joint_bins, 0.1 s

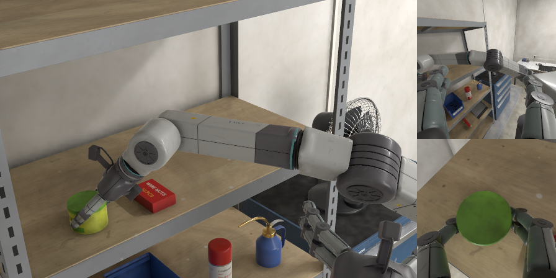R joints 129 -13 145 46 34 49 -89, 830 -245 1437, 66 -17 -73, -25 -97 0, 67, tips 0 -46 145, 12 38 147, -12 39 147. L joints 69 32 -16 105 -58 73 -117, 350 81 1640, -8 -99 -7, -99 9 -15, 126, tips 0 75 145, 12 -74 147, -12 -74 147. Torso joints 416. Camera 480 660 2048, 10 -89 -44, -99 -10 -3

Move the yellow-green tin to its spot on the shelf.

128 128 128 128 128 128 128 139 128 124 128 128 132 128 128 131 128 128 128 128 128 128 128 128 255 128 128 128 128 128 128 128 128 128 128
